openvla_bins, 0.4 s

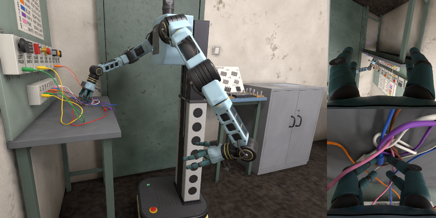R -531 -51 1231, -37 93 -6, 62 20 -76, 19, tips 18 -17 130, 19 18 131, -19 18 131, -19 -18 131. L 131 197 801, -77 24 59, -52 31 -80, 112, tips 19 66 131, 19 -66 131, -19 -66 131, -19 66 131. Base. Camera 1101, 2 -97 -24

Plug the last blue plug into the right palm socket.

127 129 130 124 134 134 46 129 127 129 128 128 128 128 129 128 128 128 128 128 128 128 128 128 128 255 128 128 128 128 128 128 128 128 128 128 128 128 128 128 128
